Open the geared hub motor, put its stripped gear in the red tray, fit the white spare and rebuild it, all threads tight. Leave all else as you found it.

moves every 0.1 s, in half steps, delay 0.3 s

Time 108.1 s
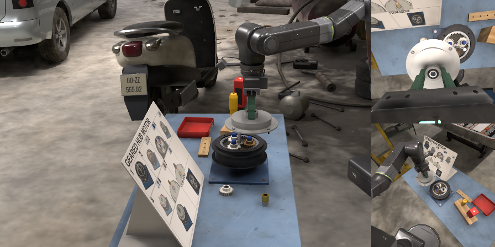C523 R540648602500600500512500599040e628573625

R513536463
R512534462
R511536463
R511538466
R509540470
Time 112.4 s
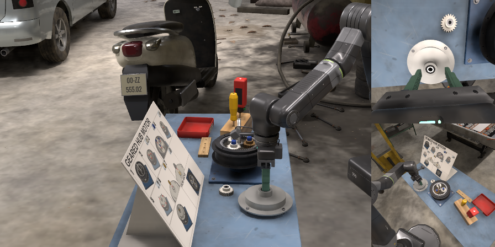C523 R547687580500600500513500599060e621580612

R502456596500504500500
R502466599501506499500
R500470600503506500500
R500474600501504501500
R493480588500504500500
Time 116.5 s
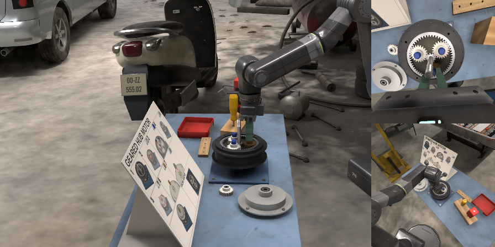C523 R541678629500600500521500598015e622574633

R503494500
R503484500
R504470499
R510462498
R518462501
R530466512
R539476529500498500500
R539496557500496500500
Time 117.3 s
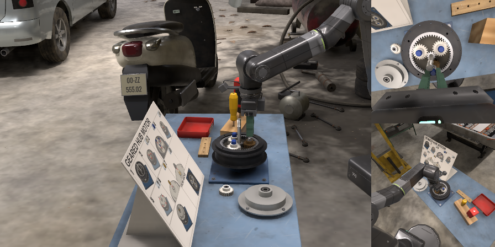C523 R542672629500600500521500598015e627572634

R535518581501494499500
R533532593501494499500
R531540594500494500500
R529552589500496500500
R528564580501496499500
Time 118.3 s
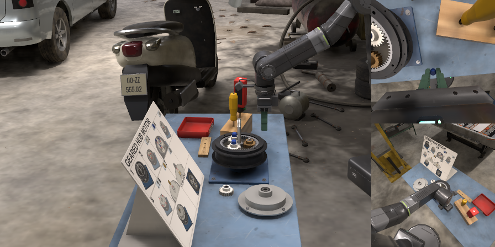C523 R559688666500600500513500599015e626572647

R504544504
R501526499
R501512499500498500500
hold
hold
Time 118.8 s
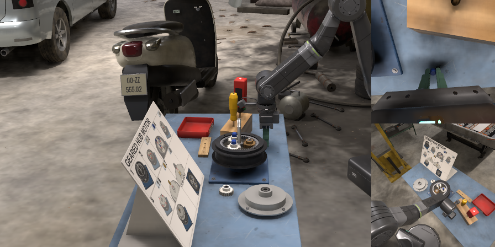C523 R560705672500600500513500599015e617576650

R503500500500500500519
hold
hold
hold
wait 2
R501498499
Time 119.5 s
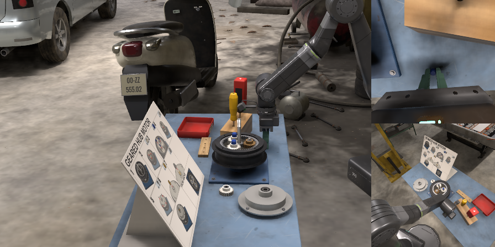C523 R561707672500600500512500599033e616577650

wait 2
R501492499
R501480499
R500458492
R498438484500502500508
R492422473
R489416462500502500500
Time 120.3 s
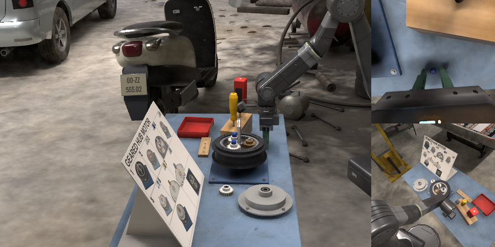C523 R560704672500600500512500599034e619575649

R486414451500504500500
R485420444
R480434434500504500500
R476450424500504500500
R474464414500504500500
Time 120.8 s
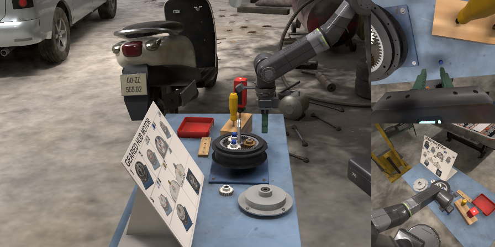C523 R558684664500600500514500599034e630570645

R471472409500506500500
R469480411
R466490423497504500500
R465502447497504500500
R467514471
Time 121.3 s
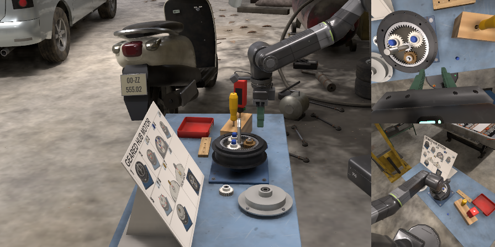C523 R550670639500600501519499598042e632570637

R476530488
R486540497
R496538501
R501532501
R501520501
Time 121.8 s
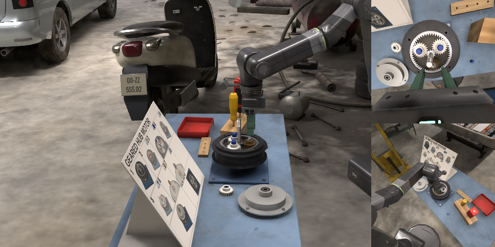C523 R542673629500600500521500598042e624573633

R501510501
R503504500
R503500500
hold
R501498501500500500460
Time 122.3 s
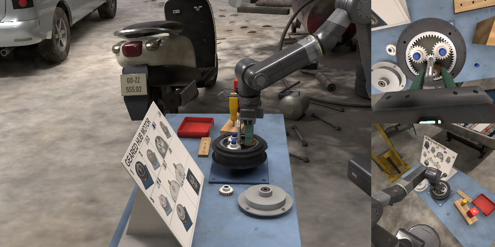C523 R541681629500600500521500598042e621575632

R503498500500500500460
R503498500500500500460
hold
R501500501501500501465
R500500500
hold
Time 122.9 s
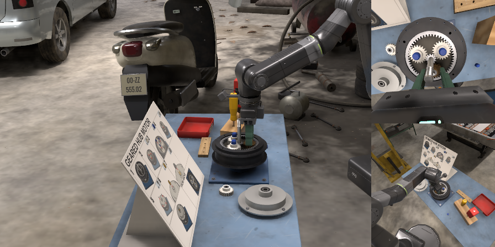C523 R541681629500600500521500598025e621575632

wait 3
R501496499
R501492499
R500484500
R501474501
R503462500
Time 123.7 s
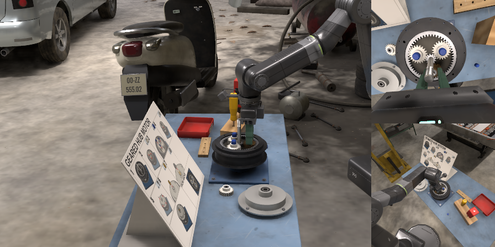C523 R541680629500600501521499598023e621575632

R503454500
R508452500
R517450500
R523442502
R521434510
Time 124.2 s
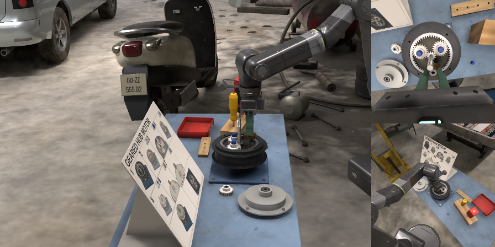C523 R542671629500600500521500598023e626573633

R503434528
R484444548
R469470567499498499500
R458498581
R454516589500496500500
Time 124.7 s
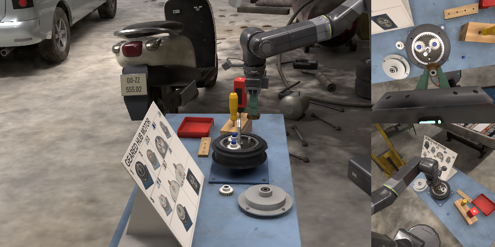C523 R543654635500600500521500598023e632570637

R454526591
R454528594501498501500
R452528593501498501500
R454526591501498501500
R454526591501498501500
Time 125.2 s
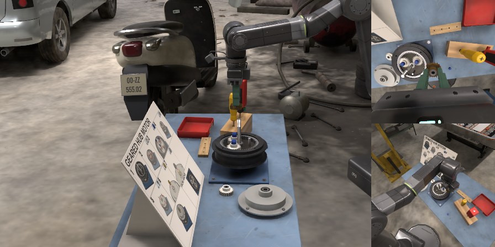C523 R530658659500600499518501598023e618576644

R454526591501496501500
R454528591
R452528590501498501500
R452528590501498501500
R454528589500498500500
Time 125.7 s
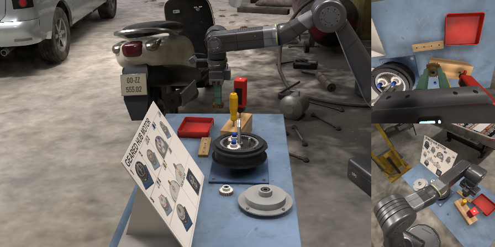C523 R516666685500600500515500599023e601587655

R456532586500496500500
R462548574
R470562557
R481572537
R489570523
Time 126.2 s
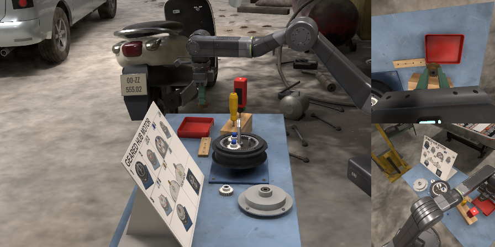C523 R503676709501600499513501599023e585606668

R497552511
R500530503
R501512499
hold
hold
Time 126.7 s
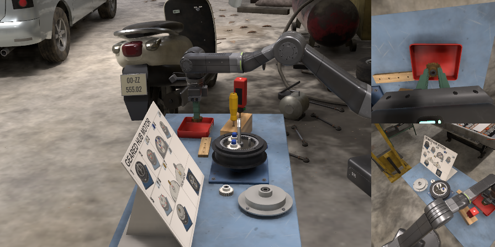C523 R500692715501600500513500599023e580615672

hold
hold
hold
R503496497
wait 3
R504504499
R504512499
R503524500
R503532500
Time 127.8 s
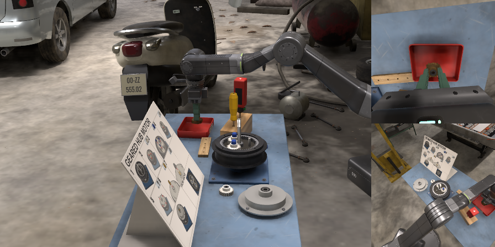C523 R500693715500600500513500599023e580616672

R503532500
R504524499
R503514500
R501506499
hold
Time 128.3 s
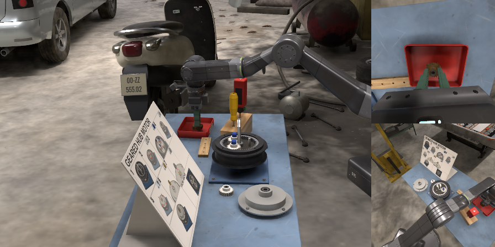C523 R500701715501600500513500599023e579618673

hold
hold
R504498499500498500520
hold
hold
hold
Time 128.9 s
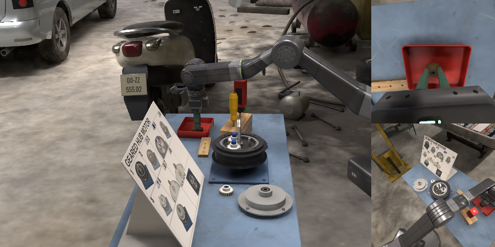C523 R500702715500600500512500599023e579618673

hold
R501498499
hold
hold
R503490500
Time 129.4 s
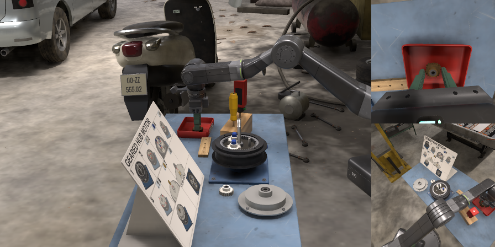C523 R500703715500600500512500599043e579618673

R503480497
R498464484501498501500
R492452468501494501500
R489454442500490500500
R484464421500486500500
R484470407500482500500
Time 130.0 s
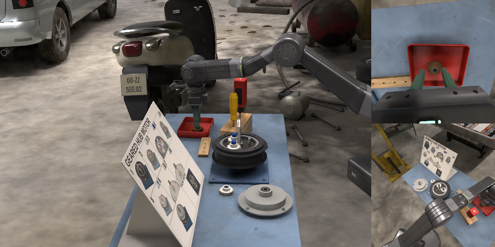C523 R499696712500600500510500600043e580615671

R485474400500480500500
R487474398500480500500
R492472398500480500500
R498474398500480500500
R501472398499480501500
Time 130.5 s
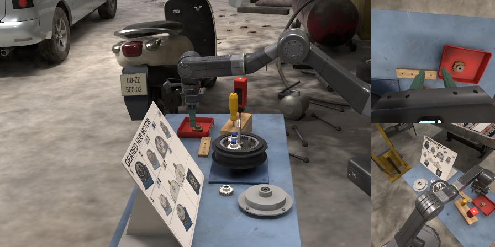C523 R495688690500600500495500600043e580610660

R504474398497480500500
R509472398499480499500
R515472398500478500500
R519472399500478500500
R524476401500480500500
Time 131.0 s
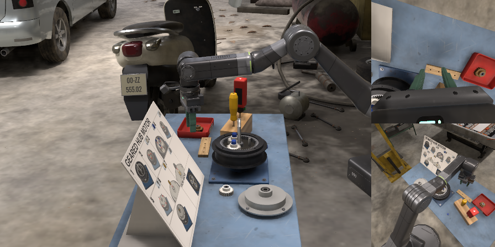C523 R495681659500600500474500597043e584603643

R526482401500480500500
R532488400500480500500
R536492402500480500500
R542496404497478500500
R545500407497478500500
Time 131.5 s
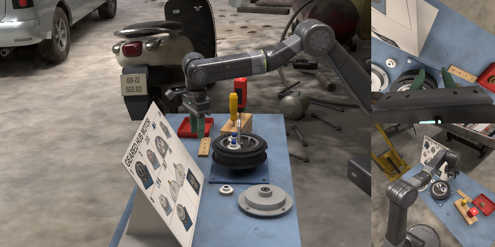C523 R501676631500600501455499589043e592596630

R546508411500480500500
R547518414500482500500
R547534423500484500500
R543548436500486500500
R532554453499490499500
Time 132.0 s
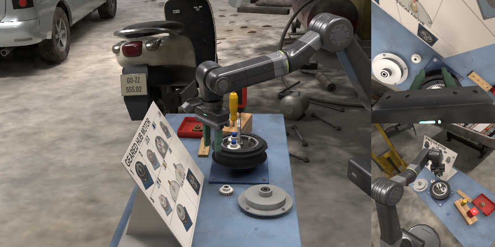C523 R513678606500600500438500579043e600591620

R522554471499492499500
R512542487
R507526496
R503510500
R501502501
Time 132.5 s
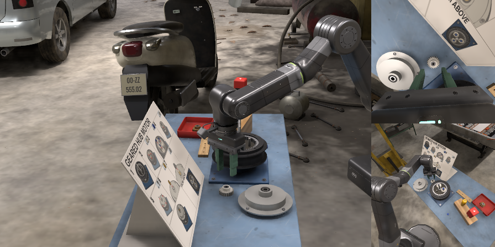C523 R520691594500600500431500573043e601592613

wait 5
R500498503
hold
hold
R501500501
hold
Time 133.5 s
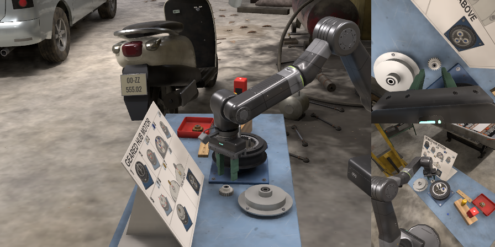C523 R520693594500600500432500573043e601593613

R501500501
R501510501
R499524501
R497538503
R497544503
R500534503
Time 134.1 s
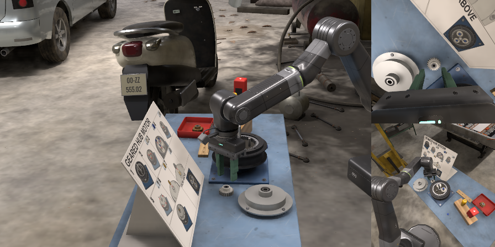C523 R520695594500600500432500573043e600594613

R501518501
hold
hold
R503498500500500500460
R503498500500500500460
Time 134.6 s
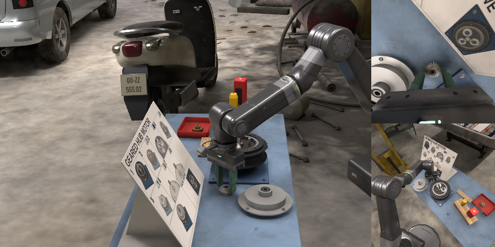C523 R519703595500600500432500573043e597597612

R501498501500500500460
hold
R501500501499500501466
hold
hold
hold
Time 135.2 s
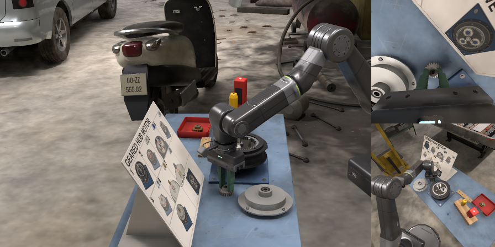C523 R520703595500600500432500573023e597597612

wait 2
R501496501
R501488501
R501472501
R503458500
R503440503500502500500
R506424506501506499500
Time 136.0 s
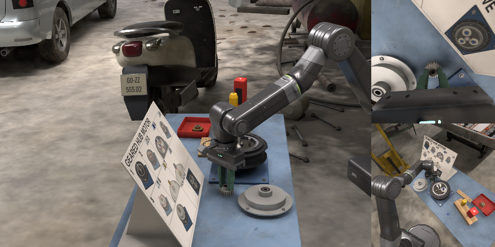C523 R520702595500600500432500573023e597596612

R509412511500510500500
R514408517500514500500
R525416529500526500500
R533428540500538500500
R545446557500550500500
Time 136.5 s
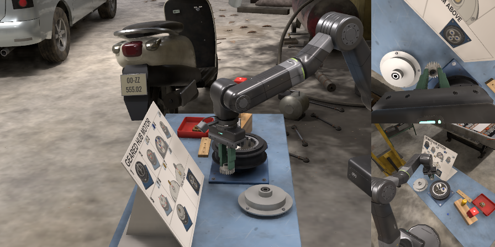C523 R521683596500600500436500577023e604590615

R555464570501562499500
R562480577501570499500
R564488578500572500500
R559496574500568500500
R549500567500562500500
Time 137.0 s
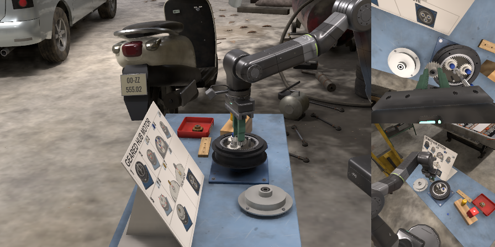C523 R534667613500600500484500599023e620576627

R526508550501546499500
R503514534501528499500
R490518516500514500500
R487518504500504500500
R492514500
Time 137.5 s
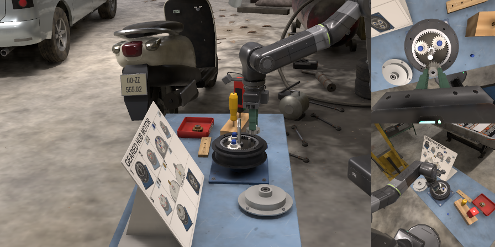C523 R544668628500600500531500595023e628571633

R497508500
hold
R503500500
hold
hold
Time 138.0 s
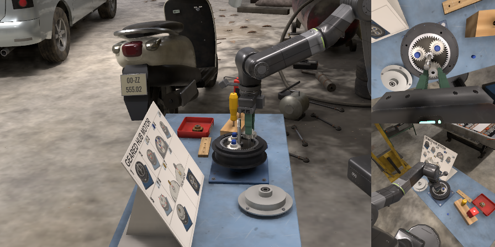C523 R541672629500600500535500594023e625573633

R503500500
R503502500
R503508500
R503510500
R501508501
R503506500
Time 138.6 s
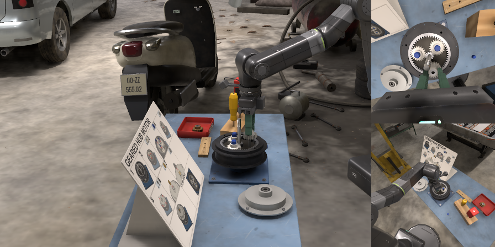C523 R541673629500600500535500594023e624573633

hold
hold
hold
R501504501
R501508501
R503514500
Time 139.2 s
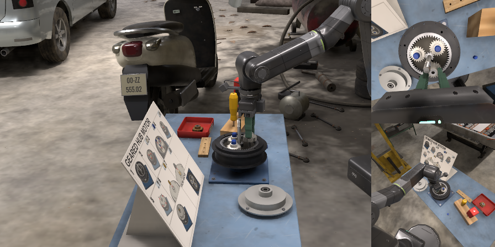C523 R541675629500600500535500594023e624574633

R503518500
R503514500
R503508500
hold
hold
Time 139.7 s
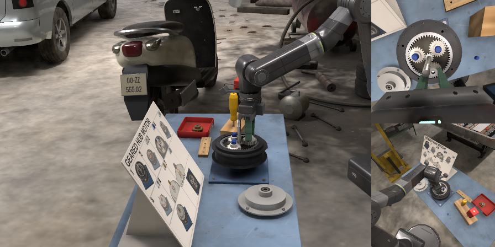C523 R541678629500600500535500594023e622574633

hold
R503500500
R503502500
R503506500
R503508500
R503506500
R503502500
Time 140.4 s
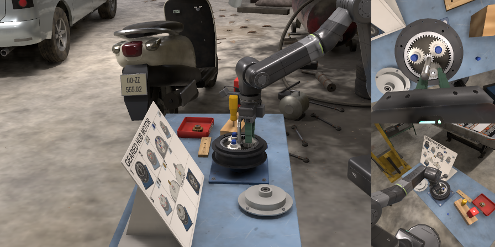C523 R541680629500600500535500594023e622575632

hold
hold
R503502500500500500515
hold
hold
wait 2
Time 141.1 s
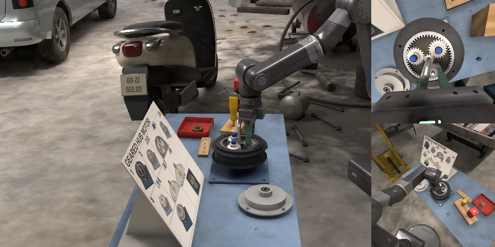C523 R541681629500600500535500594025e621575632

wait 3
R501488501
R503476500
R510464501
R518458504
R529460519500496500500
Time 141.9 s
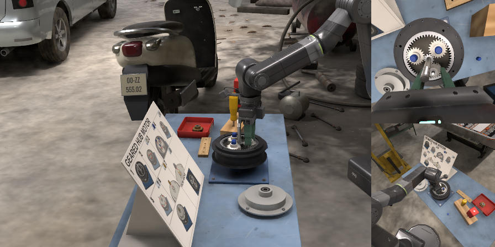C523 R541679629500600500535500594038e622574633

R537472539500494500496
R539488563500490500500
R535502581500488500500
R533514590500486500500
R531522591500486500500
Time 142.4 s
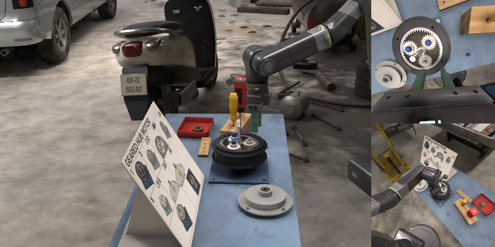C523 R548671635500600500531500595038e630571636

R528534586501488499500
R526544580503488500500
R523556572501488501500
R522562560500490500500
R516562544501494499500
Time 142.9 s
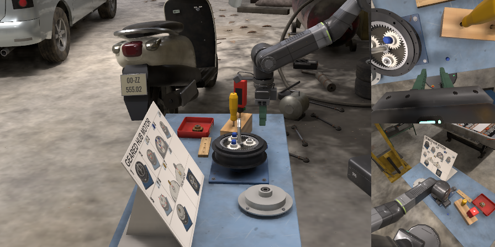C523 R556677659500600499519501598034e633569643

R510556527503496500500
R504540513501498501500
R503524503
R503510500
hold
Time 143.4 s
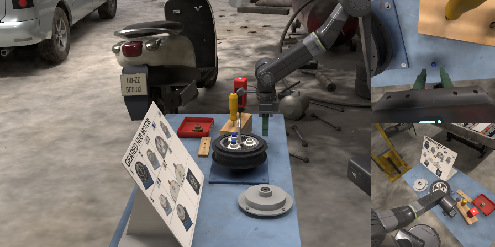C523 R560695672500600500512500599034e624573649

R501498499
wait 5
R501500499
hold
hold
hold
R501510499
R501524499
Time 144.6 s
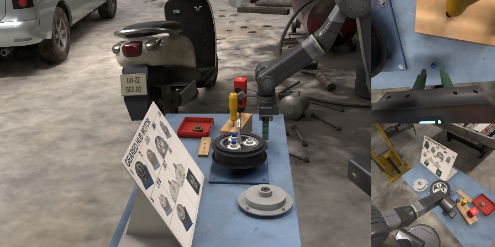C523 R560696672500600500512500599034e623573649

R501538499
R504544499
R504534499
R501516499
R501506499
hold
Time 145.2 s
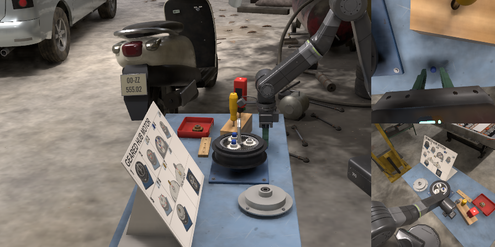C523 R560705672500600500512500599034e617577650

hold
R501498501500500500466
hold
R501498499
hold
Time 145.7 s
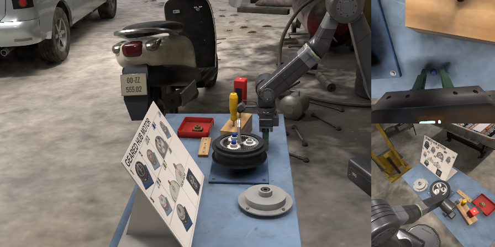C523 R560706672500600500512500599034e616577650

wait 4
R503500500
hold
hold
R501488499
R501472496
R497450486
R494430472500502500500
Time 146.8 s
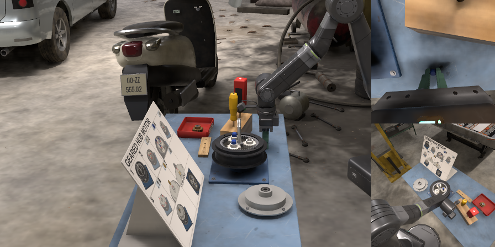C523 R560706672500600500512500599015e616577650

R489416456500504500500
R485412447
R480416437500504500500
R479424430
R476438418499504499500
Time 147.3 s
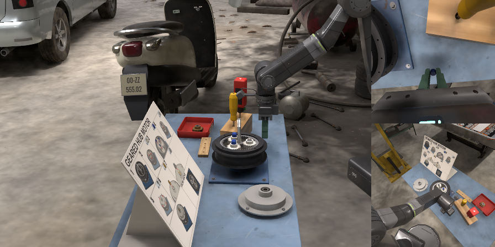C523 R558689665500600500514500599015e628571645

R473454410499506499500
R471470406500506500500
R469482409499506501500
R466496428
R465508455499502501500
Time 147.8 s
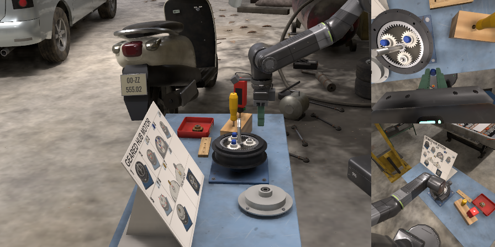C523 R552673645500600500518500598015e633569639

R470516479
R479518496
R489516503
R497510503
R503504500
